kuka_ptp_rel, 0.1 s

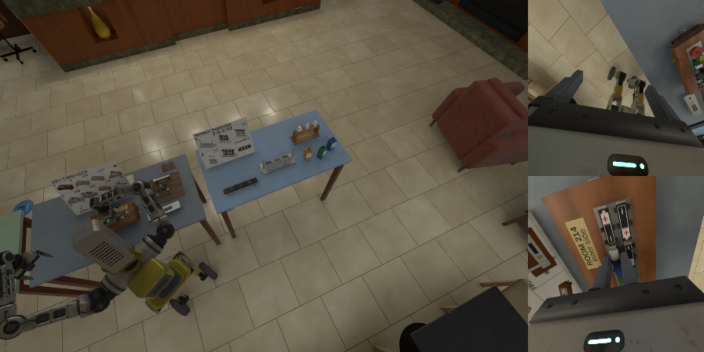R joints 108 21 -111 82 -71 79 -4, 494 -83 109, 0 0 -100, -87 49 0, 18. L joints 150 50 -124 91 125 -105 46, 400 300 334, 0 0 -100, 20 -98 0, 110. Torso joints 394. Base. Camera -641 -261 1642, 30 -38 -87, -79 -61 -1

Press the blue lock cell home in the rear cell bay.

R: PTP_REL {A1 0.05, A2 -0.01, A3 0.04, A4 -0.04, A5 0.05, A6 0.08, A7 -0.02}
R: GRIP(28.0)
